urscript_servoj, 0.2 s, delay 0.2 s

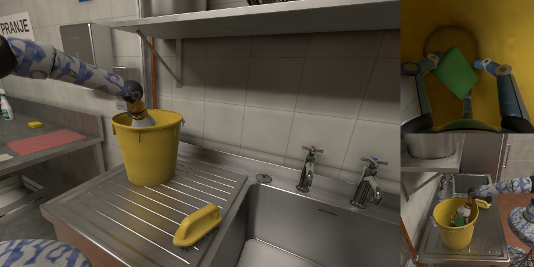R joints -97 44 -58 90 56 47 21, 362 526 1046, 20 38 -90, 98 -2 21, 77, tips 0 -57 147, 20 12 147, -50 31 147. Torso joints 579. Camera 344 -239 1356, 28 90 -33, 96 -29 3
servoj([-1.6995, 0.7677, -1.0093, 1.5755, 0.9837, 0.8239, 0.3674])
rq_move(117)
set_thumb([0.000, -0.057, 0.147])
set_index([0.020, 0.012, 0.147])
set_middle([-0.050, 0.031, 0.147])
set_torso([0.579])

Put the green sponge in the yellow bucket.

servoj([-1.5975, 0.9205, -0.9242, 1.4734, 0.9579, 0.9107, 0.4194])
rq_move(143)
set_thumb([0.000, -0.054, 0.147])
set_index([0.020, 0.012, 0.146])
set_middle([-0.047, 0.027, 0.147])
